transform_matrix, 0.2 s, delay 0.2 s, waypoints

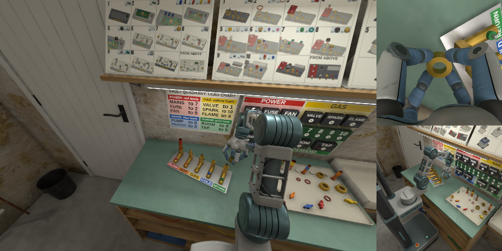R 575 16 92, -16 5 -99, 0 100 5, 36, tips 0 -26 157, 27 0 157, 0 28 157, -28 0 157. Base. Camera 25 180 735, 78 15 -61, 19 -98 0
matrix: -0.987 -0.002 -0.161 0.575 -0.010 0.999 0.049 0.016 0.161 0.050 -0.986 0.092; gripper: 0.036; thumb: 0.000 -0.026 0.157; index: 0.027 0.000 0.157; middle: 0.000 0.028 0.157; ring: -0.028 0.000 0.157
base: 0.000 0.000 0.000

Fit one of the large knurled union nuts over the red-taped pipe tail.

matrix: -0.976 0.200 -0.091 0.587 0.198 0.980 0.030 0.059 0.095 0.011 -0.995 0.142; gripper: 0.021; thumb: 0.000 -0.012 0.151; index: 0.005 0.000 0.146; middle: 0.000 0.006 0.147; ring: -0.007 0.000 0.147
